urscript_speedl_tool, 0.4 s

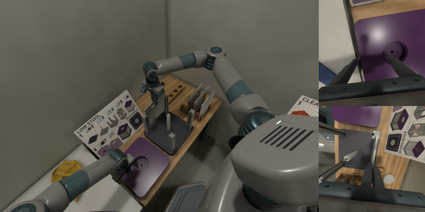R -65 750 618, 2 100 1, -77 1 64, 5. L -221 923 232, 0 100 0, 64 0 77, 109. Base. Camera 1018, -4 79 62, 100 5 0

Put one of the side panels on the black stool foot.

speedl(in_tool([0.001, 0.000, 0.125, 0.00, 0.00, 0.00]), a=5) # right
rq_move(255) # right
speedl(in_tool([0.000, 0.000, 0.000, 0.00, 0.00, 0.00]), a=5) # left
rq_move(38) # left
set_base([0.000, 0.000, 0.000])
